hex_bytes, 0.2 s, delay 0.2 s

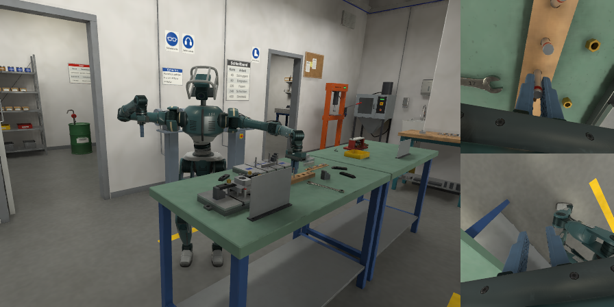R -534 279 1620, 0 100 0, -30 0 95, 26. L 385 439 1472, 0 100 1, -65 0 76, 11. Base. Camera 502, 1 23 97, 100 -3 0

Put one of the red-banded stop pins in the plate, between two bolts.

800800800800800800C2E7559E071F800800800FFF800800800
